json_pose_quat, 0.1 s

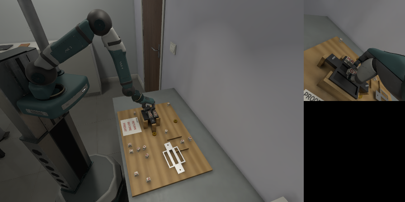R 491 252 114, 5 2 -100, 87 49 6, 10, tips 15 28 124, 16 62 126, 6 44 72. Base. Camera 667 -475 773, -17 77 -61, 98 22 1
{"arm": {"position": [0.491, 0.252, 0.114], "rotation": [0.019, 0.505, 0.863, 0.022], "gripper": 0.010, "thumb": [0.015, 0.028, 0.124], "index": [0.016, 0.062, 0.126], "middle": [0.006, 0.044, 0.072]}, "base": [0.000, 0.000, 0.000]}

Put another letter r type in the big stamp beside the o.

{"arm": {"position": [0.491, 0.251, 0.116], "rotation": [0.018, 0.505, 0.863, 0.023], "gripper": 0.009, "thumb": [0.015, 0.030, 0.124], "index": [0.015, 0.064, 0.126], "middle": [0.006, 0.044, 0.074]}}
